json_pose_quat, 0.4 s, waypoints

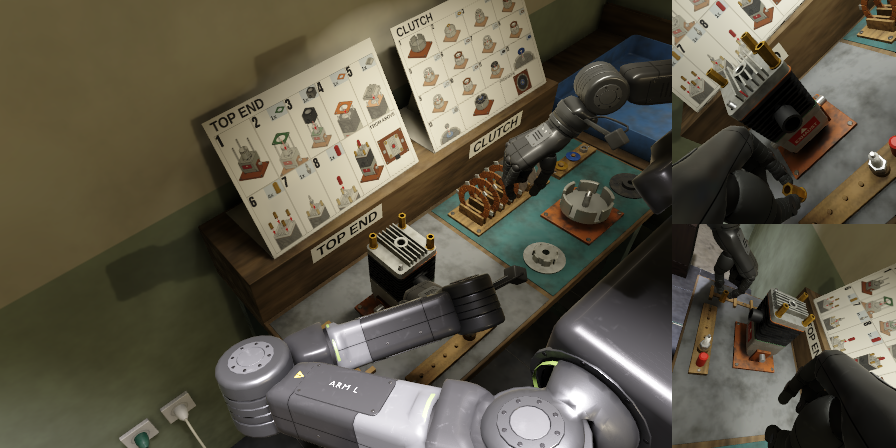R 340 -233 1091, 0 0 -100, 49 87 0, 13, tips 15 27 124, 15 67 125, 6 43 74, -10 40 66, -22 40 59. L 292 54 985, -3 2 -100, -99 14 4, 1, tips 15 -35 124, 16 -57 125, 7 -44 65, -10 -41 58, -21 -40 52. Base. Camera -42 435 1787, 58 -37 -72, -62 -78 -10
{"right": {"position": [0.340, -0.233, 1.091], "rotation": [0.001, 0.256, 0.967, -0.001], "gripper": 0.013, "thumb": [0.015, 0.027, 0.124], "index": [0.015, 0.067, 0.125], "middle": [0.006, 0.043, 0.074], "ring": [-0.010, 0.040, 0.066], "little": [-0.022, 0.040, 0.059]}, "left": {"position": [0.292, 0.054, 0.985], "rotation": [0.008, 0.654, -0.756, -0.017], "gripper": 0.001, "thumb": [0.015, -0.035, 0.124], "index": [0.016, -0.057, 0.125], "middle": [0.007, -0.044, 0.065], "ring": [-0.010, -0.041, 0.058], "little": [-0.021, -0.040, 0.052]}, "base": [0.000, 0.000, 0.000]}

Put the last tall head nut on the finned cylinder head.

{"right": {"position": [0.341, -0.233, 1.091], "index": [0.015, 0.067, 0.126]}, "left": {"position": [0.345, 0.046, 1.078], "rotation": [-0.001, 0.900, -0.435, -0.007], "gripper": 0.000, "thumb": [0.017, -0.049, 0.120], "index": [0.018, -0.043, 0.120], "middle": [0.007, -0.045, 0.063], "ring": [-0.011, -0.042, 0.057]}}
